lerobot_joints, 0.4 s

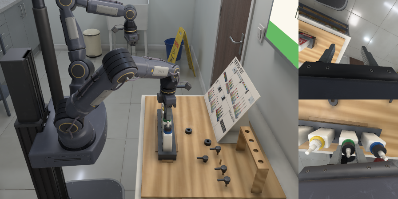R joints 1 38 30 96 -40 66 -138, 464 -89 166, 0 -1 -100, 9 -100 1, 33. L joints -9 -8 -15 108 -22 78 12, 320 329 295, 0 0 -100, -23 97 0, 67. Torso joints 538. Base. Camera 292 -1119 907, 7 84 -53, 100 -9 0
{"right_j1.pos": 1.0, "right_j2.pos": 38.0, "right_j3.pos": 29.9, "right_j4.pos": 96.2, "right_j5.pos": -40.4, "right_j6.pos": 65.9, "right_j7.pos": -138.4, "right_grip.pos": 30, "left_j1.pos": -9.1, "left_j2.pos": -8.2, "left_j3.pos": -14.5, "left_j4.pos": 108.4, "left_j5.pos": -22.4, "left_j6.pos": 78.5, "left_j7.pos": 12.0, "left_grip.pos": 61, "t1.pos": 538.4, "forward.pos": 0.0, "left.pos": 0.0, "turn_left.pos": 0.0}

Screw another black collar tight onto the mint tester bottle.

{"right_j1.pos": 0.8, "right_j2.pos": 37.7, "right_j3.pos": 29.3, "right_j4.pos": 96.3, "right_j5.pos": -39.7, "right_j6.pos": 65.3, "right_j7.pos": -135.4, "right_grip.pos": 17, "left_j1.pos": -9.1, "left_j2.pos": -8.2, "left_j3.pos": -14.5, "left_j4.pos": 108.5, "left_j5.pos": -22.4, "left_j6.pos": 78.5, "left_j7.pos": 12.0, "left_grip.pos": 61, "t1.pos": 538.4, "forward.pos": 0.0, "left.pos": 0.0, "turn_left.pos": 0.0}
